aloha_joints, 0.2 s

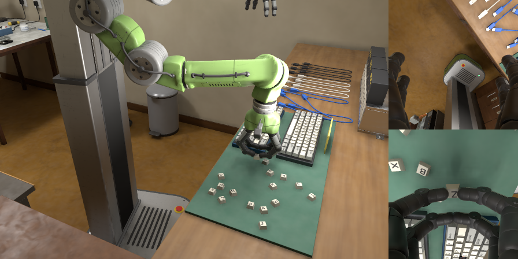R joints -2 -14 43 66 144 117 -31, 464 -173 843, 0 5 -100, -99 11 0, 10, tips 18 -13 131, 18 13 131, -18 6 130, -18 -7 130. L joints 39 -5 94 29 107 163 -168, 424 476 1116, 0 0 -100, 56 -83 0, 126, tips 18 74 147, 18 -74 147, -18 -74 147, -18 74 147. Torso joints 806. Base. Camera 429 -938 1378, -17 84 -52, 98 20 0
[0.682, -0.092, 1.641, 0.510, 1.869, 2.839, -2.927, 1.00, 0.018, 0.074, 0.147, 0.018, -0.074, 0.147, -0.018, -0.074, 0.147, -0.018, 0.074, 0.147, -0.026, -0.241, 0.756, 1.156, 2.508, 2.048, -0.545, 0.08, 0.018, -0.013, 0.131, 0.018, 0.013, 0.131, -0.018, 0.006, 0.130, -0.018, -0.007, 0.130, 0.806, 0.000, 0.000, 0.000]

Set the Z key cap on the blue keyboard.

[0.683, -0.092, 1.641, 0.510, 1.869, 2.839, -2.927, 1.00, 0.018, 0.074, 0.147, 0.018, -0.074, 0.147, -0.018, -0.074, 0.147, -0.018, 0.074, 0.147, -0.111, -0.217, 0.728, 1.178, 2.503, 2.050, -0.290, 0.00, 0.018, -0.009, 0.129, 0.018, 0.008, 0.128, -0.018, 0.003, 0.128, -0.018, -0.004, 0.128, 0.806, 0.000, 0.000, 0.000]
